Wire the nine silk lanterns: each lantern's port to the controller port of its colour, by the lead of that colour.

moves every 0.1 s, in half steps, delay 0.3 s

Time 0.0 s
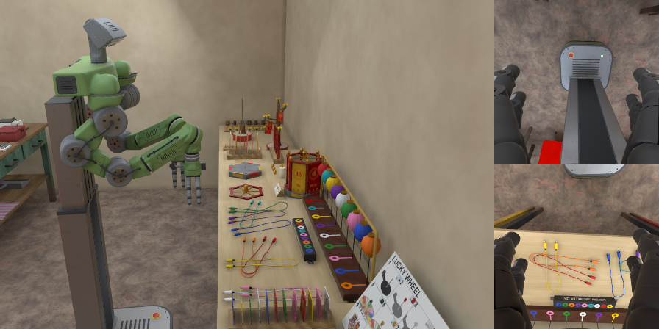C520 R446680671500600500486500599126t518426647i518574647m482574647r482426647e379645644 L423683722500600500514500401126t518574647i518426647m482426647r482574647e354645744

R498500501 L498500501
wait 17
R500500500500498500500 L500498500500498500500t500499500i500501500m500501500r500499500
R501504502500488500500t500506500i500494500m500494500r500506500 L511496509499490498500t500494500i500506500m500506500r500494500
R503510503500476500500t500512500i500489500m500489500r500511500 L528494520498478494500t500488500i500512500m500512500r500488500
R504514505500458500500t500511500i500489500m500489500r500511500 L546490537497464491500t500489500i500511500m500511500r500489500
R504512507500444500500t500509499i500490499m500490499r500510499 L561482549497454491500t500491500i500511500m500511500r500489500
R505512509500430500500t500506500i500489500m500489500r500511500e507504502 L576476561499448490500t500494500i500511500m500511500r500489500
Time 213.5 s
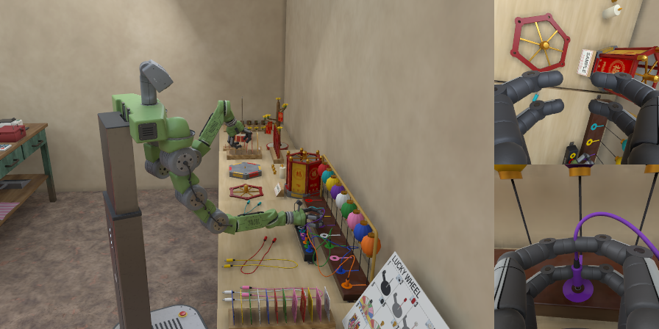C520 R589732721599504515515501401000t517495628i518504629m482511628r482489629e466709669 L495676829538586535584452526028t518522631i518478631m482478631r482522631e429674769

R495526498
R495524498
Rm500468474
hold
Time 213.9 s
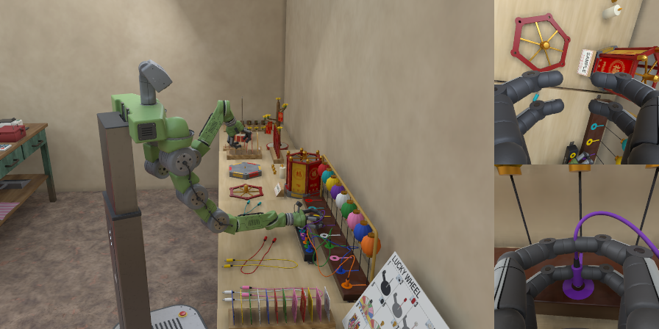C520 R589733721599503515515501401000t517495628i518504629m482511628r482490629e467708670 L495675828538586535584452526028t518522631i518478631m482478631r482522631e429674769

hold
R497512497
R497506497
R497502497
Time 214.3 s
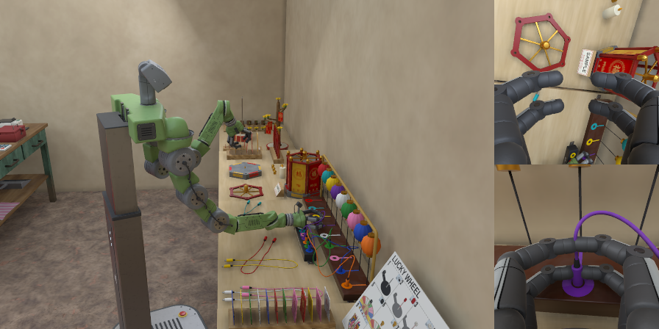C520 R589734721599504515515501401000t517495628i518504629m482511628r482490629e467708670 L495675828538586535584452526028t518522631i518478631m482478631r482522631e429674769

R495498498
R496496499
hold
R497500499
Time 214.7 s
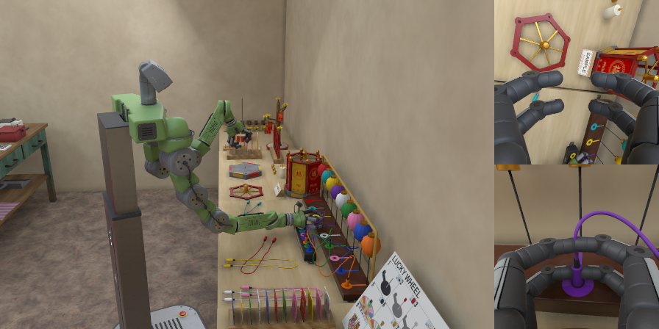C520 R589734721599505515515501401000t517495628i518504629m482511628r482490629e466709670 L495676829538586535584452526028t518522631i518478631m482478631r482522631e429674769

R497502499
R497504499
hold
hold
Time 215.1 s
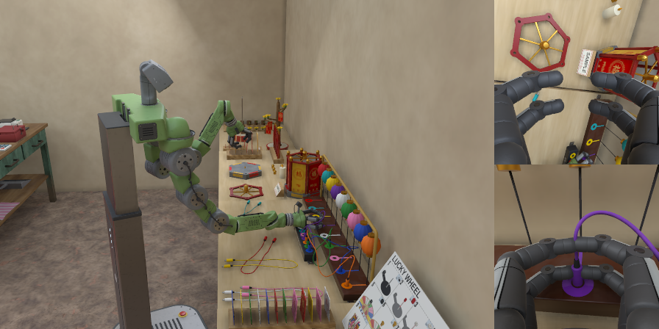C520 R589734721599504515515501401000t517495628i518504629m482511629r482490629e466709670 L495675829538586535584452526028t518522631i518478631m482478631r482522631e429674769

R499500498
hold
hold
hold
hold
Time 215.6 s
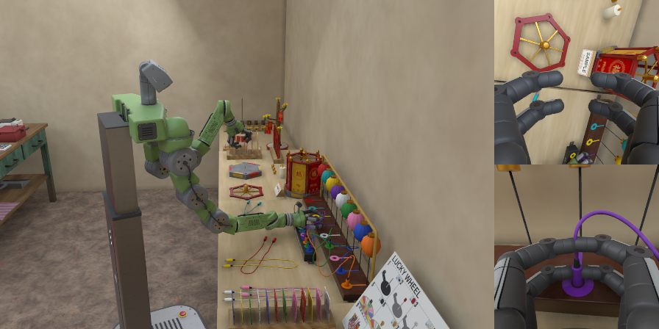C520 R589734721599504515515501401000t517495628i518504629m482511628r482490629e466709670 L495675829538586535584452526028t518522631i518478631m482478631r482522631e429674769

Rt501515488i500476479m500473481r500526480
Rt501502496i500493493m500489493r500511493
Rt501489502i500511501m500504501r500495501
Rt500487502i500515502m500508502r500492501
Rt500487503i500517503m500508502r500491502
Rt500494502i500509502m500507502
Rt500499500i500502500m500502500r500498500
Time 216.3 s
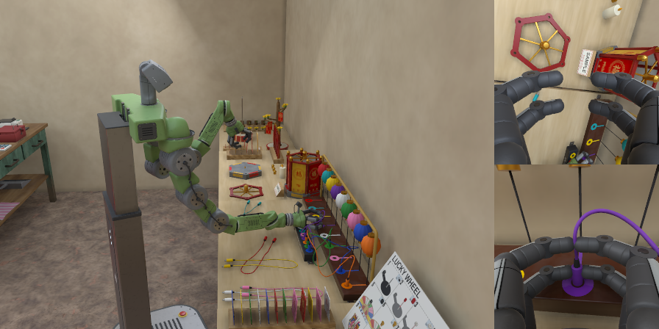C520 R589734721599505515515501401000t518491628i518505628m482512629r482488629e466709670 L495676829538586535584452526028t518522631i518478631m482478631r482522631e429674769

Rt500502500i500499500r500501500
R486496496m500499500
R470496493t500501500m500499500
R452496491499502498500
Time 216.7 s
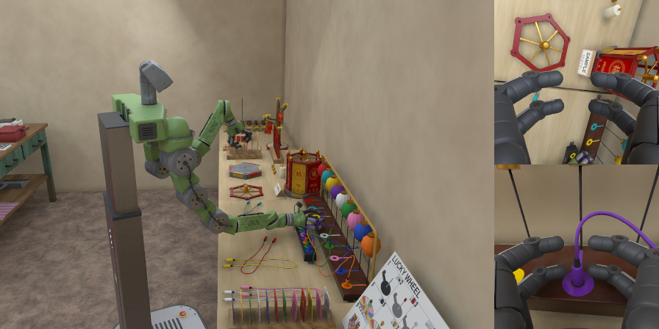C520 R589734721599505515515501401024t518480631i518520631m482520631r482480631e466709670 L495676829538586535584452526028t518522631i518478631m482478631r482522631e429674769

R440490491
R438480492
R442470492
R451460493
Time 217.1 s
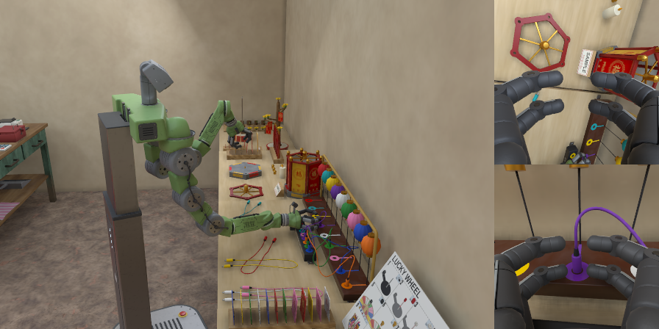C520 R582734720599505514514500401021t518481631i518519630m482519630r482481631e461711667 L495676829538586535584452526028t518522631i518478631m482478631r482522631e429674769

R462454494
R478464497
hold
R499496498
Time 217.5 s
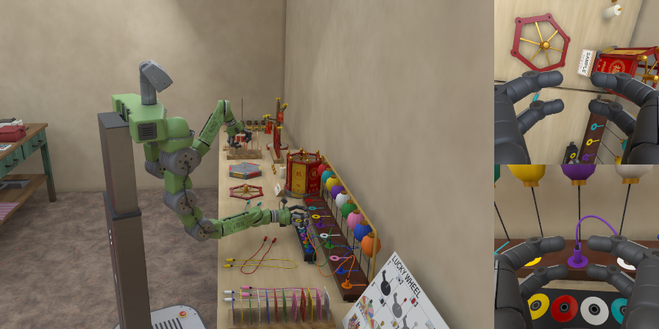C520 R571727718599505514514500401021t518481631i518519630m482519630r482481631e451713661 L495676829538586535584452526028t518522631i518478631m482478631r482522631e429674769

hold
hold
R501486489499502503500
R502472480496506506500
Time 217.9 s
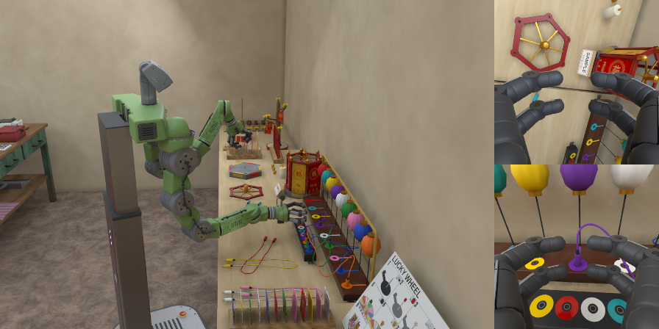C520 R569724718599504514514500401021t518481631i518519630m482519630r482481631e448713660 L495676829538586535584452526028t518522631i518478631m482478631r482522631e429674769

R503466461488514515500
R507468440481518524500
R504472418474520536500
R497474399470520548500
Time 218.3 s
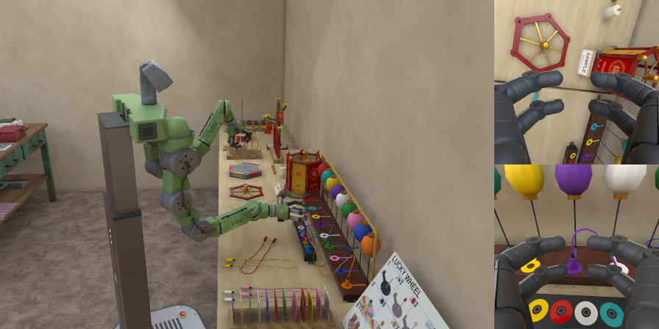C520 R570721715599508511511498401021t518481631i518519630m482519630r482481631e448712659 L495676829538586535584452526028t518522631i518478631m482478631r482522631e429674769

R489480388470518555500
R481486384473518556500
R475490384476516559500
R469494384481514562500
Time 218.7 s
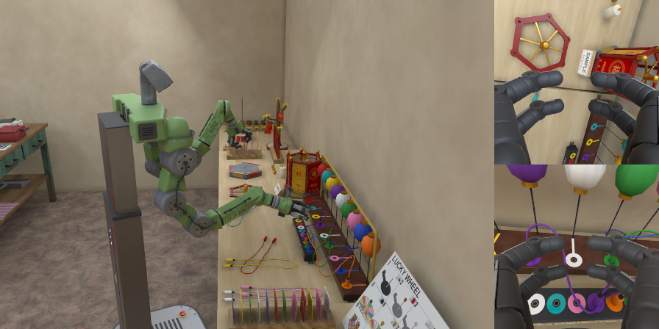C520 R570716699595531495501483401021t518481631i518519630m482519630r482481631e448707658 L495676829538586535584452526028t518522631i518478631m482478631r482522631e429674769

R460500385485510562500
R453506387490508565500
R446516392498504568500
R445522401505498570500
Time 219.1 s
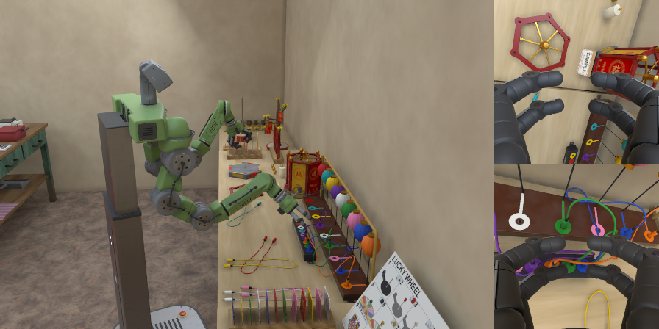C520 R564716671569569477503465406021t518481631i518519630m482519630r482481631e453698657 L495676829538586535584452526028t518522631i518478631m482478631r482522631e429674769

R460518433507498551500
hold
hold
hold
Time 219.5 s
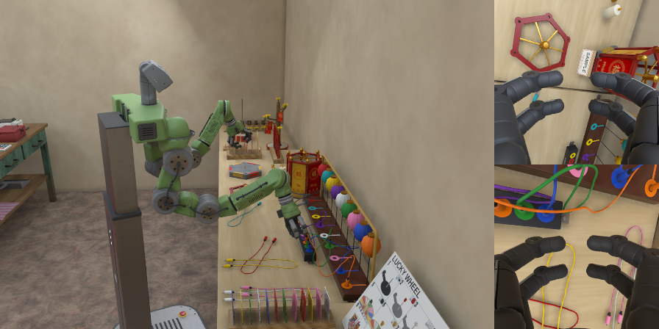C520 R553720650530592477520470407021t518481631i518519630m482519630r482481631e461688654 L495676829538586535584452526028t518522631i518478631m482478631r482522631e429674769

hold
B500502494
B501508482
B502514467
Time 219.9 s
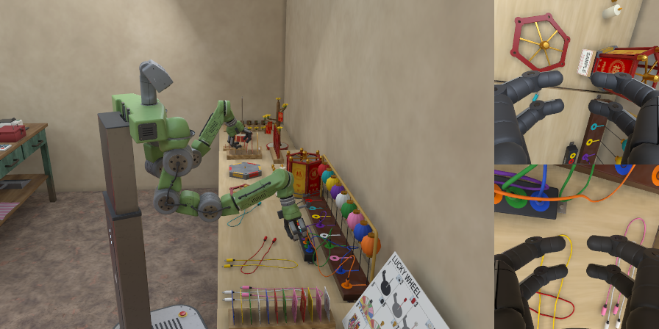C520 R552720649526594477521471407021t518481631i518519630m482519630r482481631e463686653 L495676829538586535584452526028t518522631i518478631m482478631r482522631e429674769

R496498501500500500500 B503520453
B504524442
B505528433
B505530429
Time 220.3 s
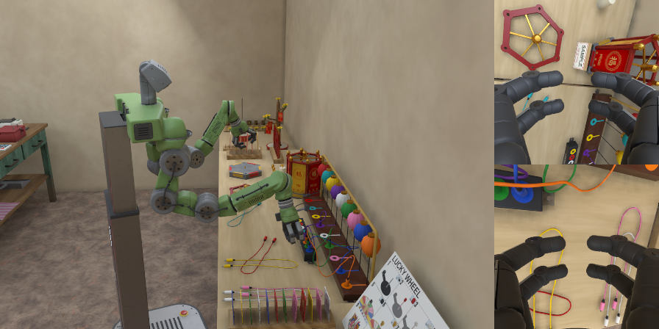C520 R548721642524594475515471405021t518481631i518519630m482519630r482481631e460686652 L504675825540586532585452520028t518522631i518478631m482478631r482522631e432674771

B506530427
B506529429
B505527434
R499500498 B504524443
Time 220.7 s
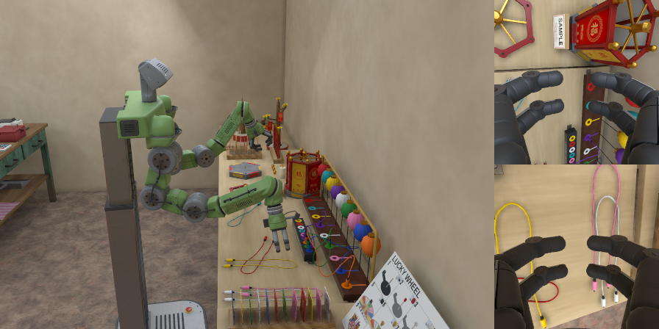C520 R535720627519594472498471404021t518481631i518519630m482519630r482481631e450686652 L524676815545586524588452505028t518522631i518478631m482478631r482522631e445674774

B503519454
B502513467
B501507482
hold
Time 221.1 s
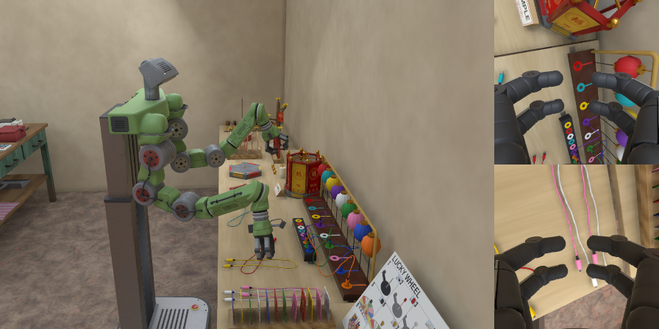C520 R517720612513594468478471407021t518481631i518519630m482519630r482481631e440686654 L546676798549586514587452487028t518522631i518478631m482478631r482522631e459674774

hold
hold
hold
hold
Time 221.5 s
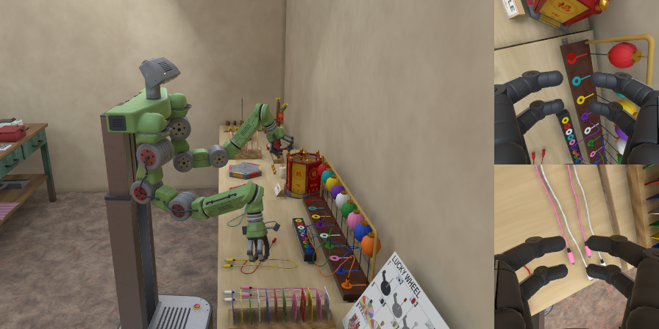C520 R513720608511594467473471408021t518481631i518519630m482519630r482481631e437686655 L550676793550586512586452482028t518522631i518478631m482478631r482522631e464674773

R494514500503498503500
R489530498506496506500
R482546496514492510500
R477556495522488514500
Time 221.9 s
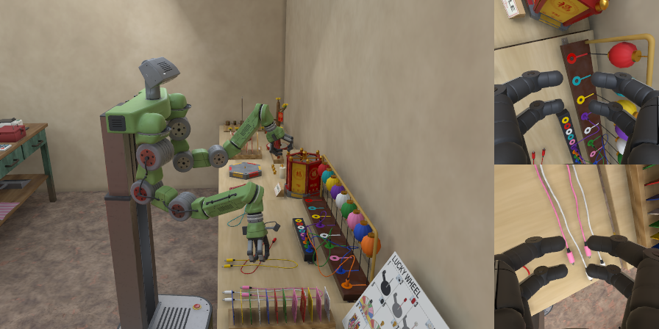C520 R513721608511594468473472408021t518481631i518519630m482519630r482481631e437686655 L550676793550586512586452482028t518522631i518478631m482478631r482522631e463674773

R475558496524488515500
R475554496524490513500
R482542498518492509500
R489528499510494505500
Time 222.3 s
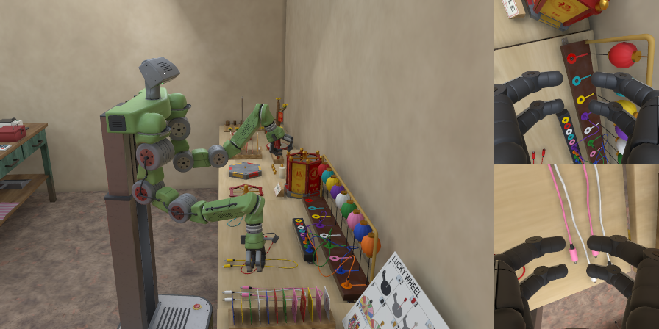C520 R509732608504598480482481404021t518481631i518519630m482519630r482481631e437687653 L550676793550586512586452482028t518522631i518478631m482478631r482522631e463674773

R496512499504498501500
R496504501
hold
hold
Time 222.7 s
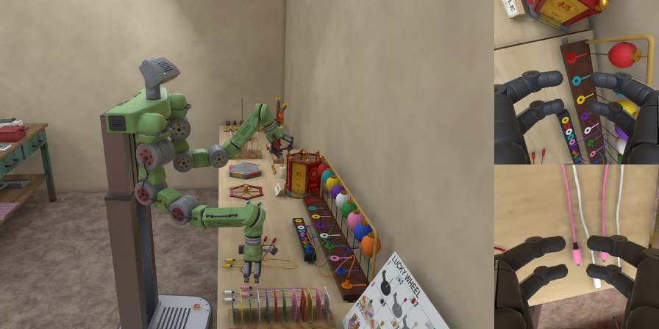C520 R506739608499600491488491401021t518481631i518519630m482519630r482481631e439687650 L550676793550586512586452482028t518522631i518478631m482478631r482522631e463674773

hold
hold
R497502499506494498500
R497506499513488495500
R497516499516486497500
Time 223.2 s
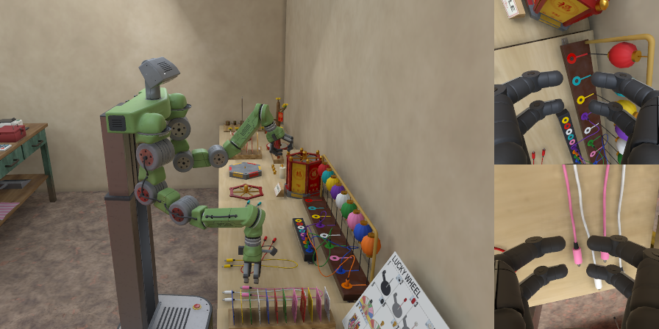C520 R506740608499600491488491401021t518481631i518519630m482519630r482481631e439688650 L550676793550586512586452482028t518522631i518478631m482478631r482522631e463674773

R497524499516488497500
R497528499509492497500
R498530501
R498524501
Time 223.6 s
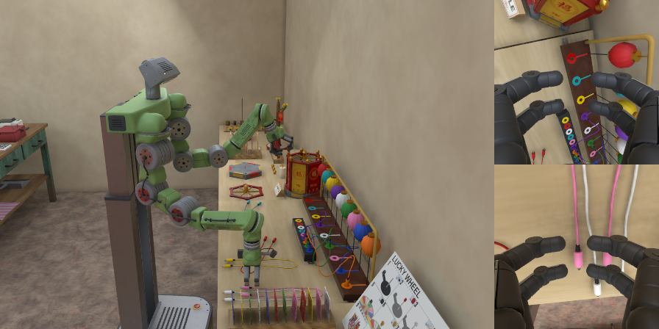C520 R505743608501600500496500400021t518481631i518519630m482519630r482481631e439688648 L550676793550586512586452482028t518522631i518478631m482478631r482522631e463674773

R499516503
R499512509
R497508516
R498508520
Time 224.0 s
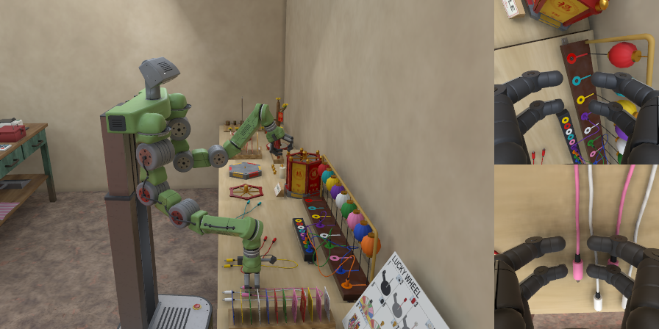C520 R505749608502600503498503400021t518481631i518519630m482519630r482481631e439690647 L550676793550586512586452482028t518522631i518478631m482478631r482522631e463674773

R500506517
R498502507
R497500497
hold
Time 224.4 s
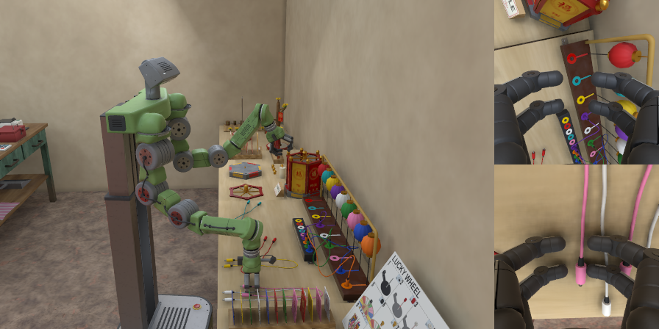C520 R505750611502600503498503400021t518481631i518519630m482518630r482481631e438691648 L550676793550586512586452482028t518522631i518478631m482478631r482522631e463674773

hold
hold
Rm500501501
hold
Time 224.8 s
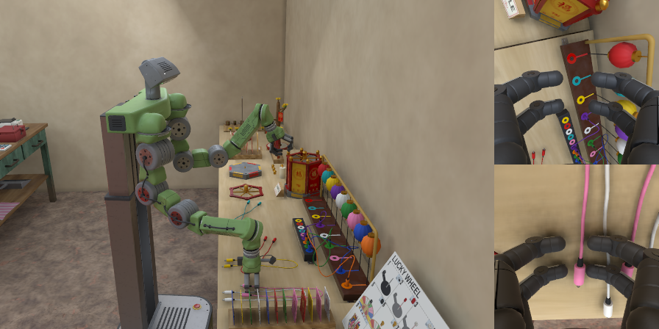C520 R505751611502600503498503400021t518481631i518519630m482518630r482481631e438691649 L550676793550586512586452482028t518522631i518478631m482478631r482522631e463674773

hold
hold
hold
Rm500501501
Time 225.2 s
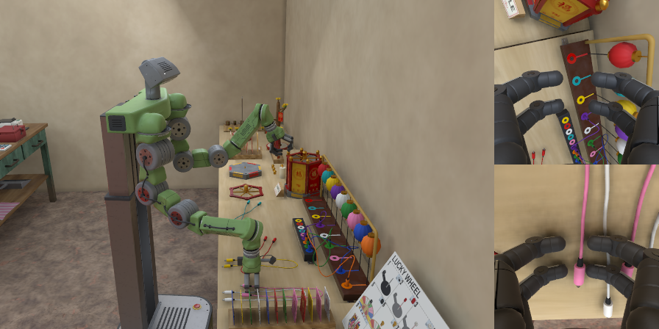C520 R505751611502600503498503400021t518482631i518519630m482518630r482481631e438691649 L550676793550586512586452482028t518522631i518478631m482478631r482522631e463674773

hold
hold
hold
Rm500502502
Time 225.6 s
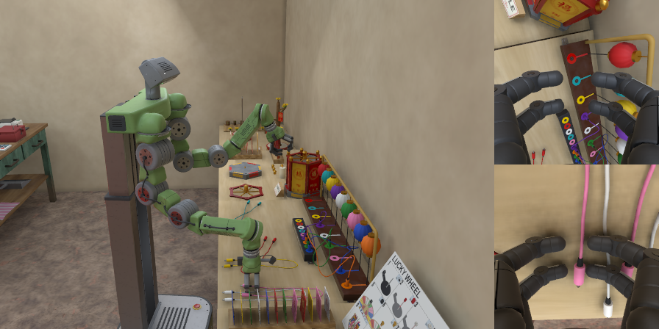C520 R505751611502600503498503400021t518482631i518519630m482518630r482481631e438691649 L550676793550586512586452482028t518522631i518478631m482478631r482522631e463674773

hold
hold
hold
hold
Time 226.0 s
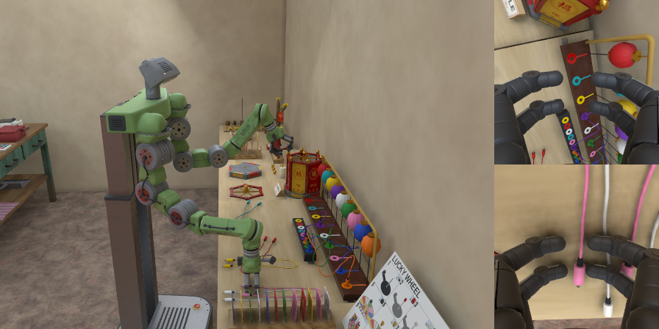C520 R505751611502600503498503400021t518482631i518519630m482518630r482481631e438691649 L550676793550586512586452482028t518522631i518478631m482478631r482522631e463674773

hold
Rt500503500i500497500m500498501r500503500
Rt500505500i500495500m500495500r500505500
Ri500495500m500495500r500505500
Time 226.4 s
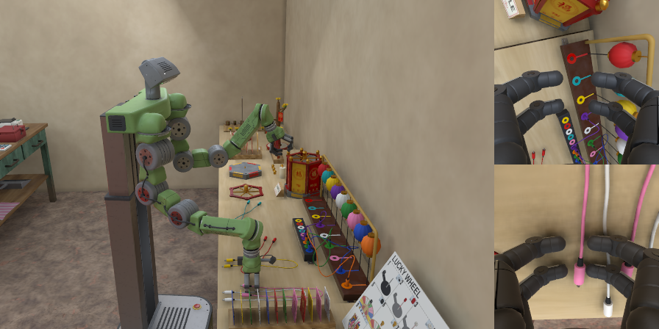C520 R505751611502600503498503400021t518482631i518519630m482518631r482481631e438691649 L550676793550586512586452482028t518522631i518478631m482478631r482522631e463674773

Rt500504500i500495500m500495500r500505500
Rt500503500i500495500m500495500r500505500
Rt500503500i500495500m500500501r500501500
Rt500503500i500495500m500501500r500500499
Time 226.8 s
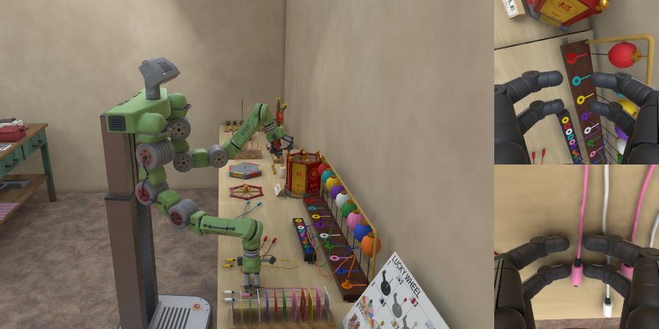C520 R505751611502600503498503400012t518486631i518514631m482514630r482486631e438691649 L550676793550586512586452482028t518522631i518478631m482478631r482522631e463674773

Rt500504500i500495500
Rt500504500i500495500
Rt500504500i500495500
Rt500504500i500494500
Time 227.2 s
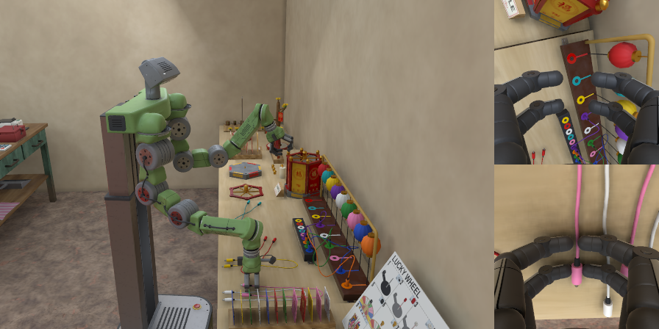C520 R505751611502600503498503400003t518490631i518509631m482513631r482486631e438691649 L550676793550586512586452482028t518522631i518478631m482478631r482522631e463674773

Rt500505499i500494499
Rt500505496i500492495m500493497r500507497
Rt500515488i500478483m500479487r500521487
Rt500522479i500468469m500469475r500530475
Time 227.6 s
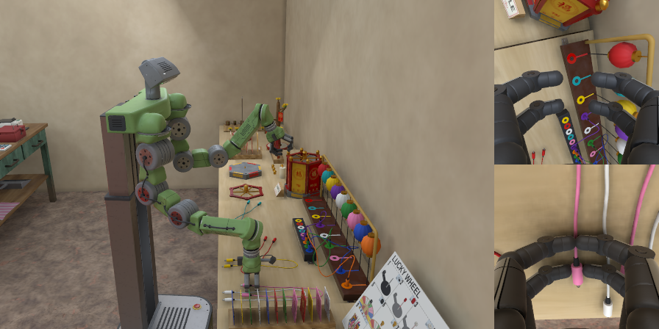C520 R505750611503600503498503400000t518492632i518506632m482514631r482486631e438691649 L550675793550586512586452482028t518522631i518478631m482478631r482522631e463674773

Rt500524477i500466464m500468471r500532471
Rt500524478i500466466m500469473r500532473
hold
hold
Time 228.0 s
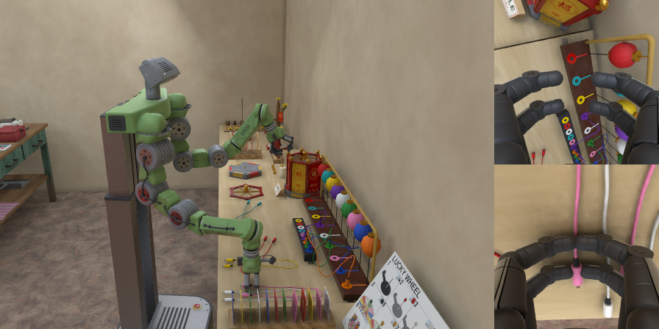C520 R505751611502600503498503400000t518494631i518505631m482511629r482489629e438691649 L550676793550586512586452482028t518522631i518478631m482478631r482522631e463674773

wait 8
R498494501
R498486501
R500474500
R500462500
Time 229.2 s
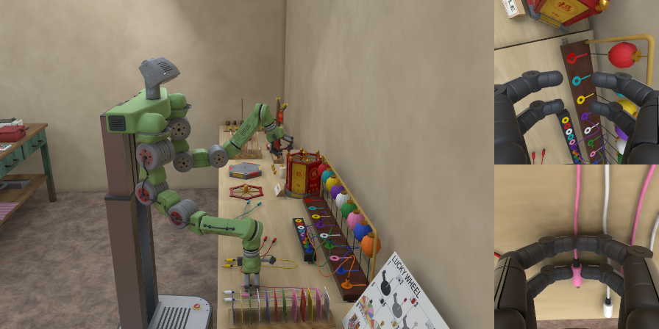C520 R505751611502600503498503400000t518494631i518505631m482511629r482489629e438691649 L550676793550586512586452482028t518522631i518478631m482478631r482522631e463674773

R498450501
R498446501
R498464501
R498486501
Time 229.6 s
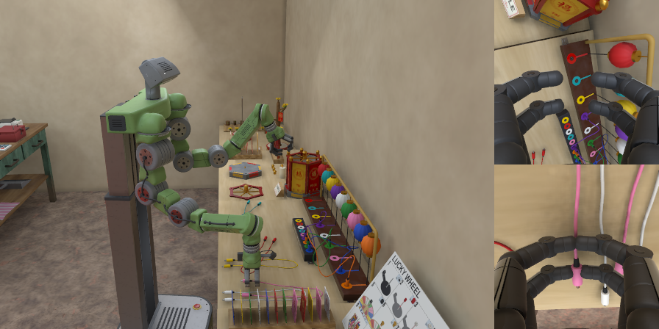C520 R506746611503600503498503400000t518494631i518505631m482511629r482489629e438689649 L550676793550586512586452482028t518522631i518478631m482478631r482522631e463674773

hold
hold
hold
hold
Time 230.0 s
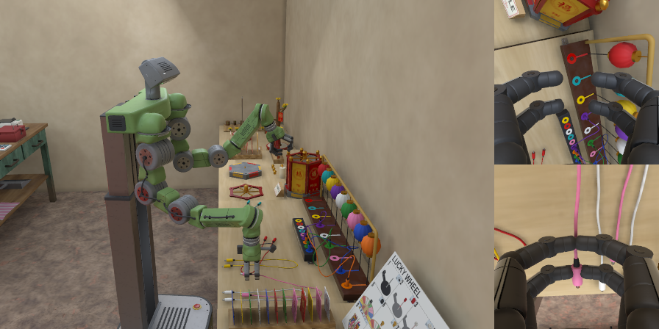C520 R505738611502600503498503400000t518494631i518505631m482511629r482489629e438686648 L550676793550586512586452482028t518522631i518478631m482478631r482522631e463674773

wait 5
R499476503
R502450506496504499500
R502430512484516501500
R505422520468530505500
R521424535453534497500
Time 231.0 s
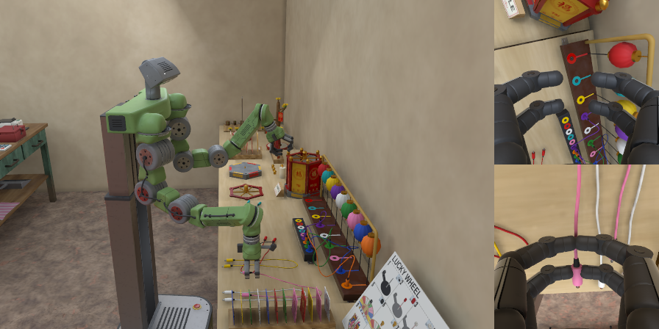C520 R506735611503600503498503400000t518494631i518505631m482511629r482489629e438686648 L550676793550586512586452482028t518522631i518478631m482478631r482522631e463674773

R540434550443530488500
R563450565442522473500
R579464576444512460500i500466465e497530552
R589476586451504449500
